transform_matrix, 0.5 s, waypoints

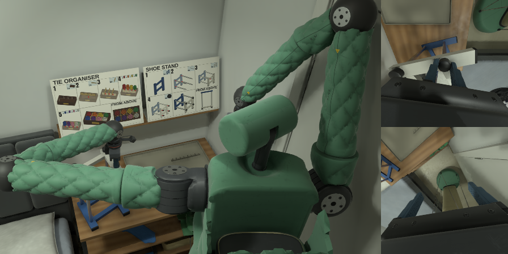R 444 -15 581, 0 0 -100, 0 -100 0, 110. L 559 506 303, 0 -1 -100, -99 -11 0, 29. Base. Camera -689 285 1579, 77 -7 -64, -3 -100 7
right matrix: 1.000 0.000 -0.002 0.444 0.000 -1.000 -0.002 -0.015 -0.002 0.002 -1.000 0.581; gripper: 0.110
left matrix: 0.113 -0.994 -0.001 0.559 -0.994 -0.113 -0.008 0.506 0.008 0.002 -1.000 0.303; gripper: 0.029
base: 0.000 0.000 0.000

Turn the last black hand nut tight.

right matrix: 1.000 0.000 -0.003 0.444 0.000 -1.000 -0.001 -0.015 -0.003 0.001 -1.000 0.581
left matrix: -0.824 -0.566 -0.009 0.559 -0.566 0.824 -0.005 0.506 0.010 0.001 -1.000 0.303; gripper: 0.000
